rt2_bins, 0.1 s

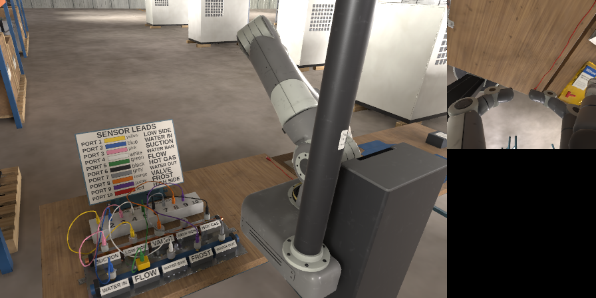R 442 -350 253, -1 -9 -100, 36 -93 8, 26, tips 0 -26 158, 30 125 157, 0 23 160, -30 122 159. Base. Camera -367 541 898, 76 -47 -45, -51 -86 3

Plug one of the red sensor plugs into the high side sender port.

0 117 113 127 125 138 118 211 128 128 128 128 128 128 128 128 128 128 128 128 128 128 128
